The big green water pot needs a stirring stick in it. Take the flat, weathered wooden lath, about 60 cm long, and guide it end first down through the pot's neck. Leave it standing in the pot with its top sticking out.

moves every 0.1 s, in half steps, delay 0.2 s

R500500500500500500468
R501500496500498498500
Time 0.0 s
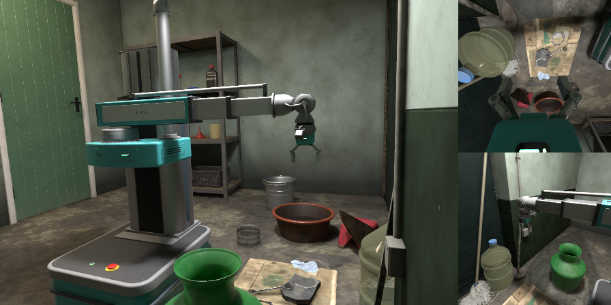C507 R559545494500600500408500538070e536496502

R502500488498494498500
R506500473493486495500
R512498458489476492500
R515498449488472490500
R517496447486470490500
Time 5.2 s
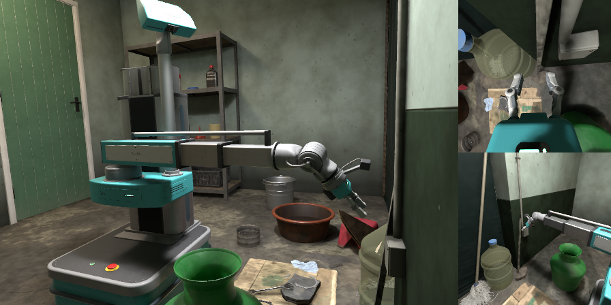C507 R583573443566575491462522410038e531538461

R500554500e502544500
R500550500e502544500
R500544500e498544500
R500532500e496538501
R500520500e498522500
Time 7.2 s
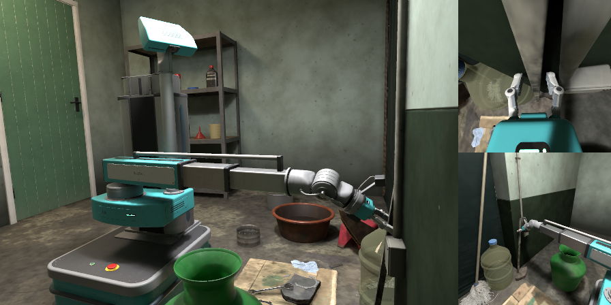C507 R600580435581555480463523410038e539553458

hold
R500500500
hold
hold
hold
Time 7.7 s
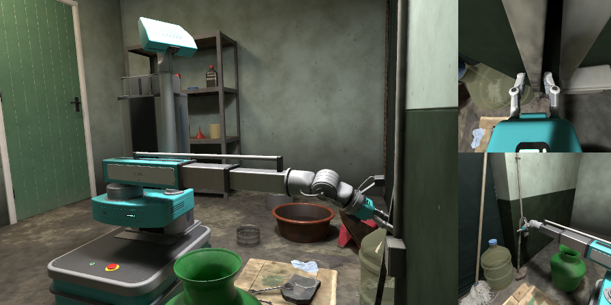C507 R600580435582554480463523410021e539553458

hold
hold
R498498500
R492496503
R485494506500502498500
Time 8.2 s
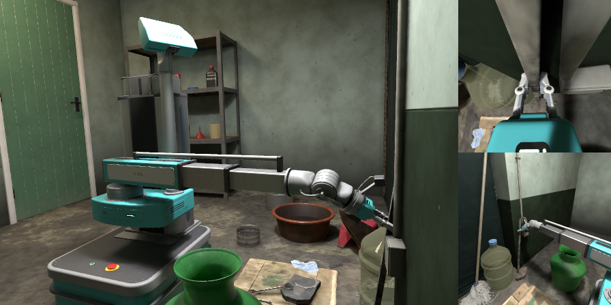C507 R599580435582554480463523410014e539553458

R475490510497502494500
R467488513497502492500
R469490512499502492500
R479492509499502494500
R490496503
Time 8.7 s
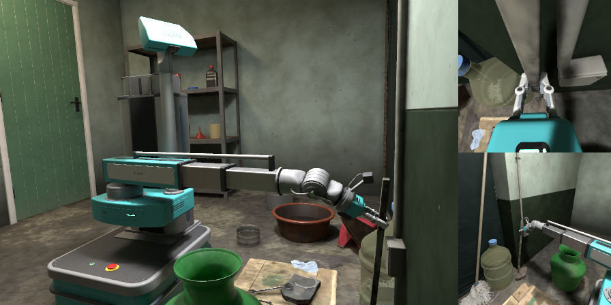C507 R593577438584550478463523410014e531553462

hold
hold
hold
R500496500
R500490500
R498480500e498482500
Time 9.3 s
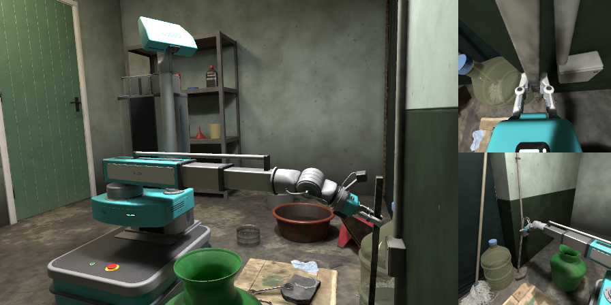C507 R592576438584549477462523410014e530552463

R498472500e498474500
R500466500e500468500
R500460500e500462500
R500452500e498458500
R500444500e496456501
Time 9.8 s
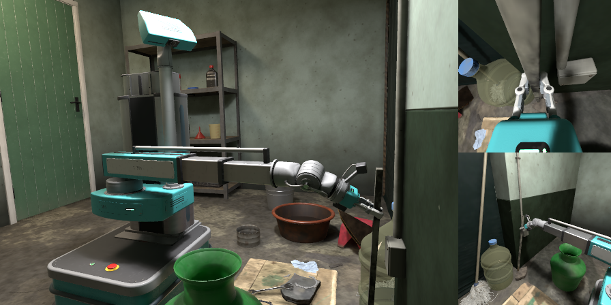C507 R592569438584549477462523410014e530545463

R500442500e496456501
R500444500e496456501
R500446500e498456500
R500446500e498456498
R500446500e498456500
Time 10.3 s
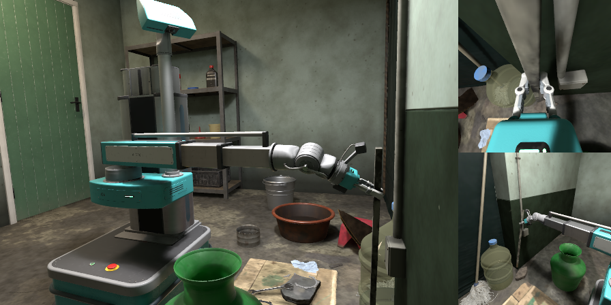C507 R592555438585547477463523410014e529532463

R500448500e498456500
R500448500e500456500
R500448500e498456500
R500448500e498456500
R500446500e498456500
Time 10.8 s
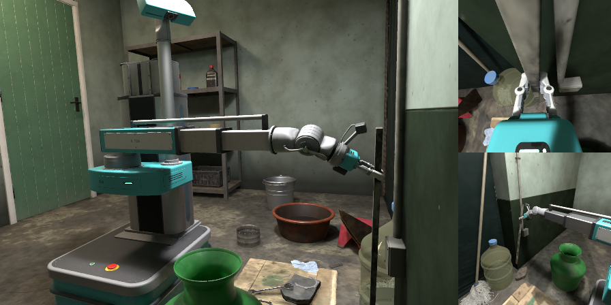C507 R592542438585547477463523410014e529520463

R500446500e498456500
R498446500e498456500
R498446500e498456500
R500446500e498456498
R500446498e500456498
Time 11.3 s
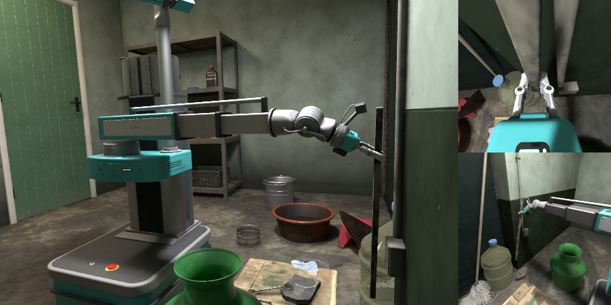C507 R592530438585547477463523410014e529507463

R500448500e500456498
R500448500e500456500
R500450500e500456500
R500448500e500456500
R500446500e498456500
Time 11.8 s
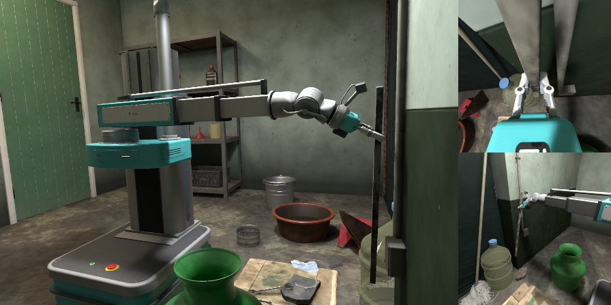C507 R592517438585547477463523410014e529495463

R500446500e498456500
R500446500e498456500
R500448500e498456500
R500448500e498456500
R500448500e498456500
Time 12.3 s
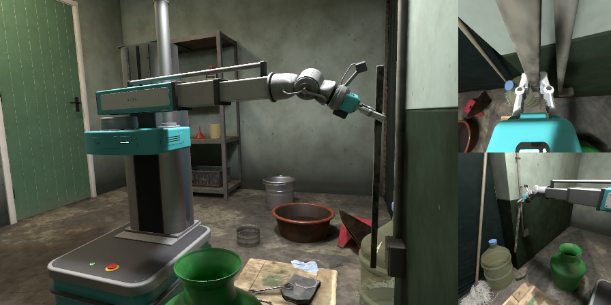C507 R592504438585547477463523410014e529482463

R500452500e500456500
R498458500e502456498
R500466500e502462498
R500476500500500500500e500476500
R500488500e500488500
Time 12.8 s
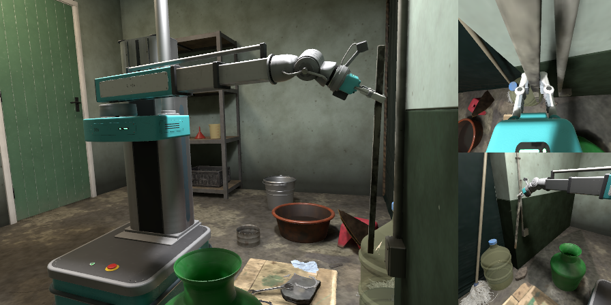C507 R592494438584549477463523410014e530470463

Re500496500
R500498498
hold
hold
hold
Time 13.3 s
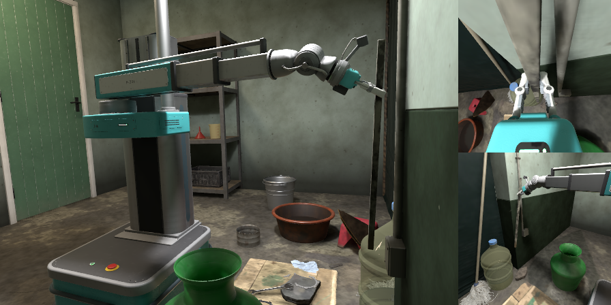C507 R592493438585548477463523410014e530469462

R486498498500498500500
R467496495500494498500
R438492491499490496500
R417490488499488496500
R403490486499486494500
R399490484499484494500
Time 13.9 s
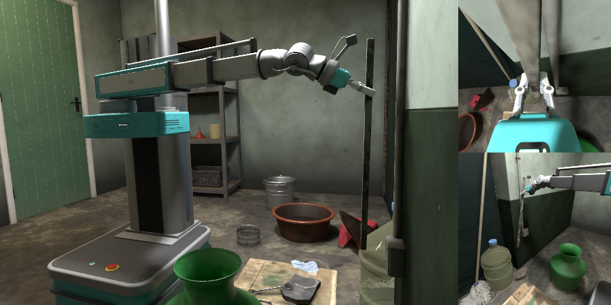C507 R580492436587546482469523408014e517469459

R397490484499486494500
R397488484499486494500
R397490484499486494500
R399490484499486492500
R399488486497486492500
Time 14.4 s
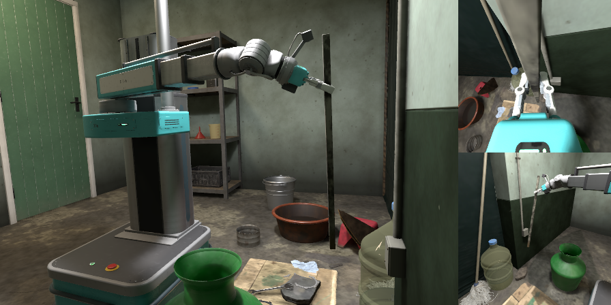C507 R552489432591542494483524404014e490469453

R397488488497486492500
R397488488497488492500
R398486490497488490500
R398486492497488490500
R396486495497488490500
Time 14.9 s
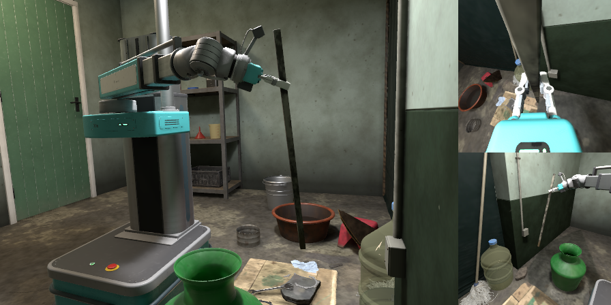C507 R524486430594535504496522402014e464469448

R397488499497488490500
R397488501497488490500
R398488505495488493500
R398490509493490495500
R397494515491488495500
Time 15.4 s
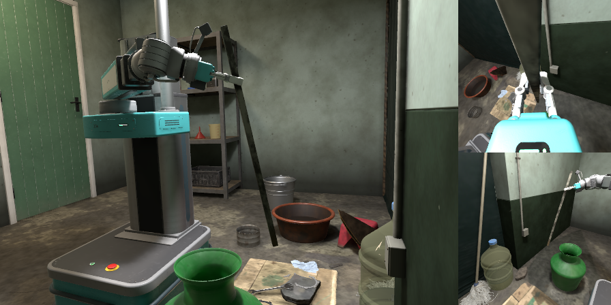C507 R496482430595527514509517402014e439469446

R400500518490488497500
R408510521486488502500
R421518524485490508500
R439520523487492510500
R458520520489492510500
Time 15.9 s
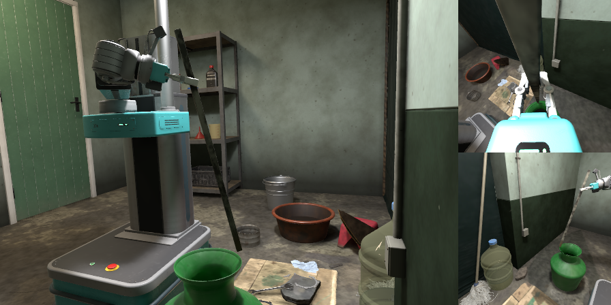C507 R469484436593531520519505402014e418469450

R476518514491494509500
R487512506495498507500
R494506501
R498502500
hold
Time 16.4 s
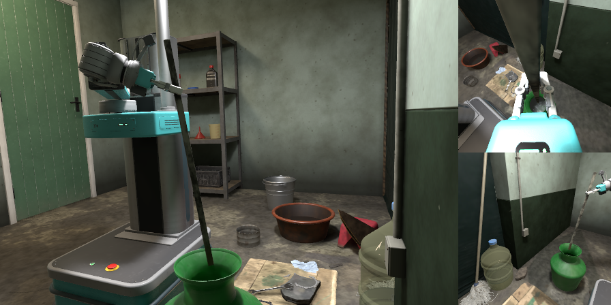C507 R464487439590537521522501403014e414469453

hold
hold
R500504500
R500510500
R500516500e500516498
R500522500e500522498
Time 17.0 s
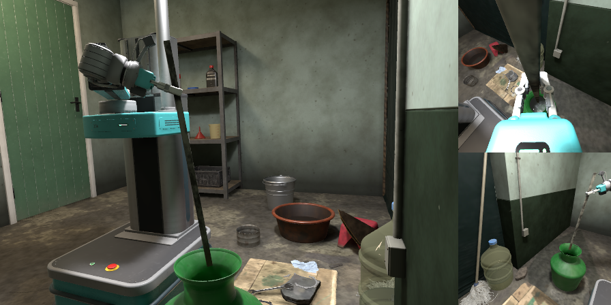C507 R464488439590537521522501403014e414470453

R500528500e500528498
R500536500e500536498
R500542500e502542498
R500548500e502544498
R500552500e502544500
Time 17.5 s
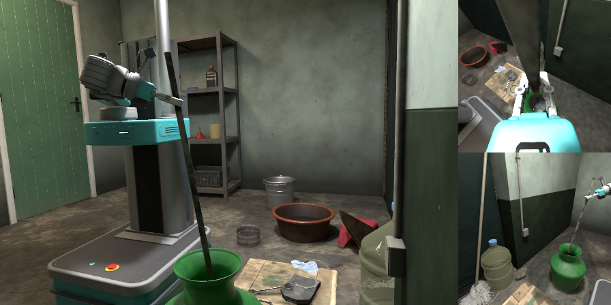C507 R464497439590537521522501403014e414478453

R500558500e504544499
R500556498e502544500
R500552498e502544498
R500550500e500544500
R500552500e500544500
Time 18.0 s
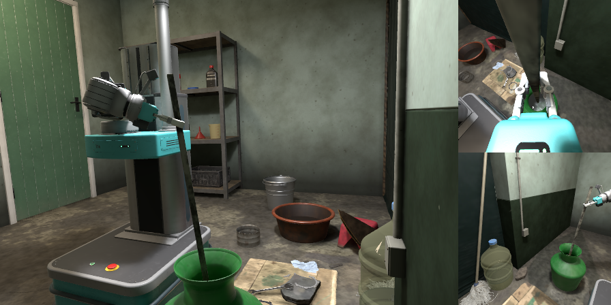C507 R464510439590539521522501403014e414491452

R500550500e500544500
R500550500e500544500
R498550500e500544500
R498550500e500544500
R500552500e500544500
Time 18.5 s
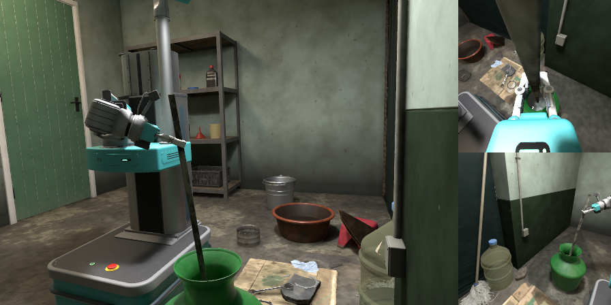C507 R464522439590539521522501403014e414503453

R500552500e502544500
R500552500e502544500
R500552500e502544500
R500550500e500544500
R500550500e500544500
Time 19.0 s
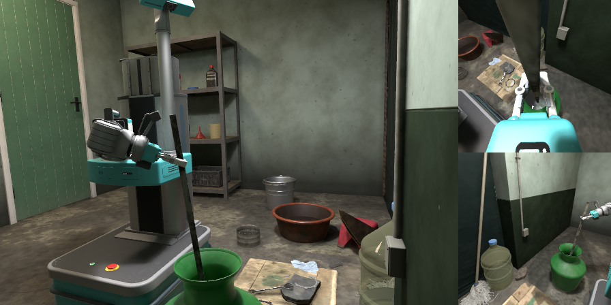C507 R464535439590539521522501403014e414516453

R500550500e500544500
R500552500e500544500
R500552500e500544500
R500552500e500544500
R500550500e500544500
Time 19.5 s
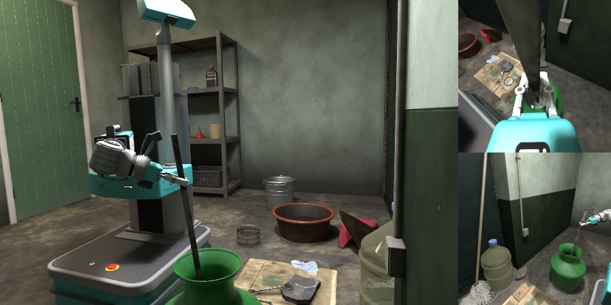C507 R464547439590539521522501403014e414528453

R500550500e500544498
R500552500e500544500
R500550500e500544498
R500552500e500544498
R498552500e500544498
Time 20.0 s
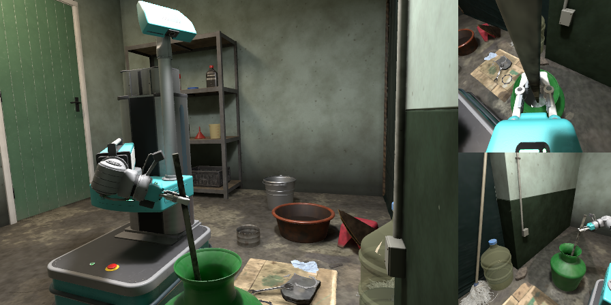C507 R464560439590539521522501403014e414541453

R500550500e500544498
R500550500e500544498
R500550500e500544498
R500552500e500544498
R500552500e500544498
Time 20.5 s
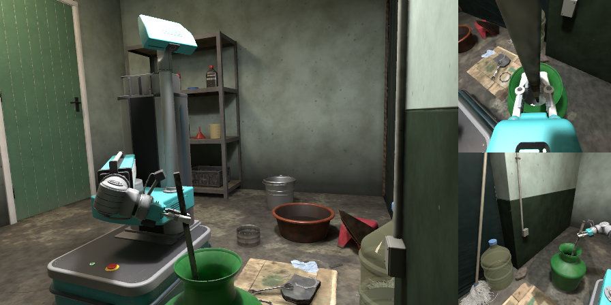C507 R464572439590539521522501403014e414553453

R500548500e500544498
R500542500e498544498
R500536500e498540498
R500526498e500530498
R500518500e500518498
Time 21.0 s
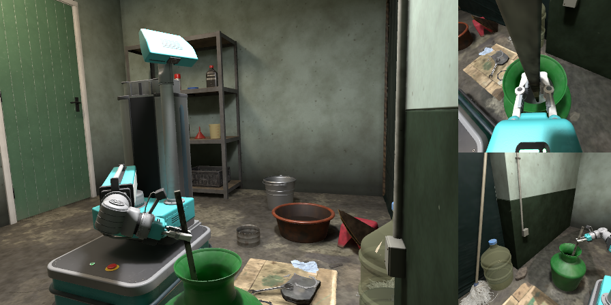C507 R464584439590537521522501403014e414566453

R500510500
hold
hold
R502506500498500502540
R500506500498500502540
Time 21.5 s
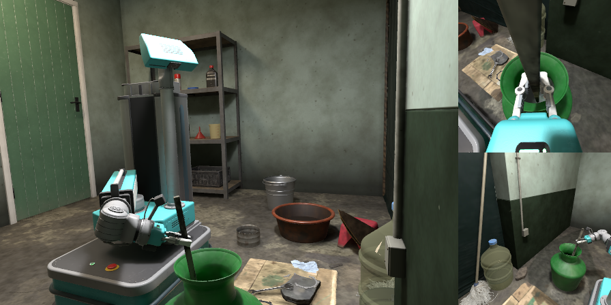C507 R464585439591536521522501403014e413568452

R498504500500500502540
R498502500500500502540
R496500499500500500540
R492500497500500500533
R483500496
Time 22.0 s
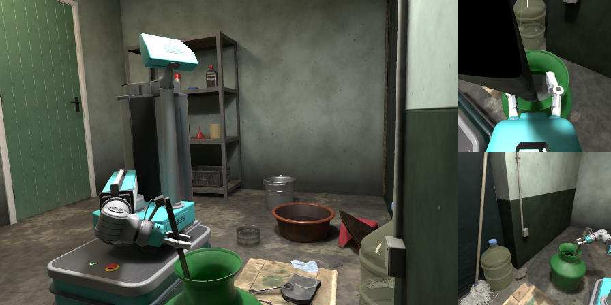C507 R463586439590537521522501403045e413568452

R467500493
R450500487
R429500482
R416500480
R424500481
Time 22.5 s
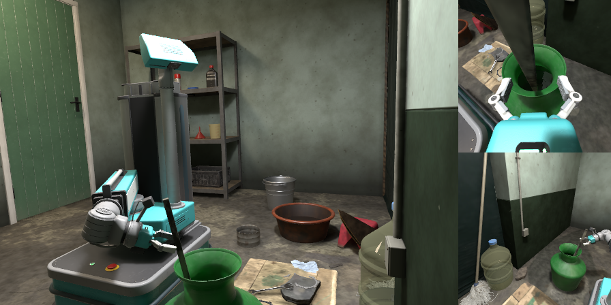C507 R452586436590537521522501402070e404568450

R443500486
R469500492
hold
hold
hold
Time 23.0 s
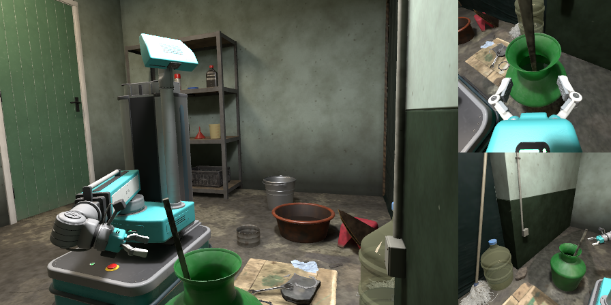C507 R439586433590537521522501402070e394568448

hold
hold
hold
hold
hold
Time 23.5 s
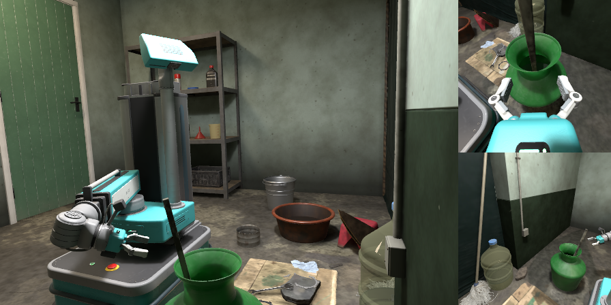C507 R440586433590537521522501403070e394568448

hold
hold
hold
hold
hold
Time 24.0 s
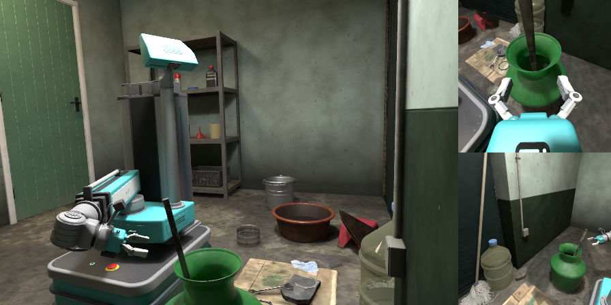C507 R440586433590537521522501403070e394568448

hold
hold
hold
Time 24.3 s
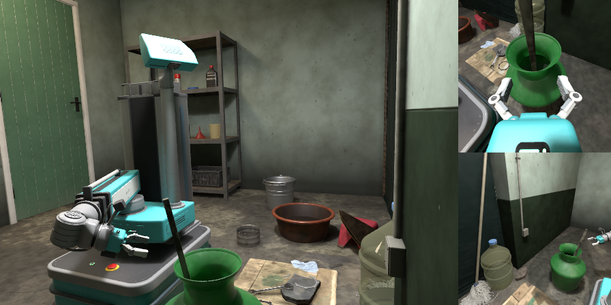C507 R440586433590537521522501403070e394568448

hold
hold
hold
hold
hold
hold
hold
hold
R500500500
done
